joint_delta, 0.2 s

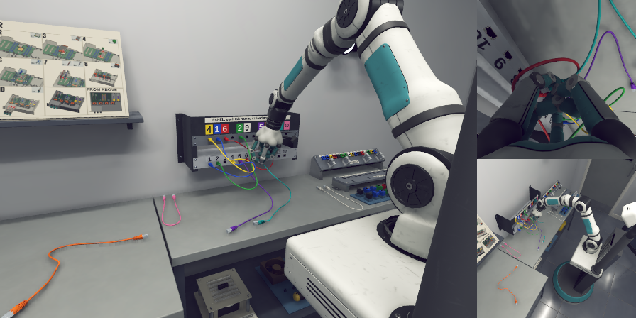R joints 7 29 94 12 41 -124, 695 -42 1028, 28 11 -95, -32 95 1, 7, tips 0 -2 141, -14 4 115, 6 13 140, -9 16 142, 20 7 90. Torso joints 703. Base. Camera -144 447 1308, 87 -40 -27, -41 -91 2

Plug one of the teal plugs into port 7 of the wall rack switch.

R499516483500500501493t500517485i496501493m496491494r504486493l499499503 B500500500
